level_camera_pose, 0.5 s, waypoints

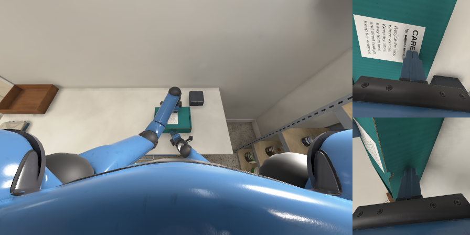R -33 830 296, -41 57 71, 28 82 -50, 0. L -8 782 453, 0 100 1, 0 -1 100, 0. Base. Head 0 63. Camera 897, 0 89 46, 100 0 0
R492708324459557571528582450000 L498695363500600501500499600000 B500500500 E500500

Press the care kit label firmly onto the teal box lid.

R492708324459557571528582450003 L498697355500600500500500600005
